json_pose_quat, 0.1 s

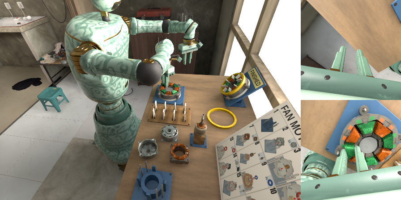R 419 -39 62, 0 0 -100, 71 -71 0, 18. L 532 161 100, 0 0 -100, -82 -57 0, 24. Base. Camera 534 -807 593, -20 74 -64, 98 21 -7
{"right": {"position": [0.419, -0.039, 0.062], "rotation": [0.001, 0.923, 0.384, -0.001], "gripper": 0.018}, "left": {"position": [0.532, 0.161, 0.100], "rotation": [0.001, -0.886, 0.464, -0.001], "gripper": 0.024}, "base": [0.000, 0.000, 0.000]}

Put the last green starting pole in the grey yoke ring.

{"right": {"position": [0.419, -0.039, 0.057], "rotation": [0.000, 0.923, 0.384, -0.001], "gripper": 0.000}}
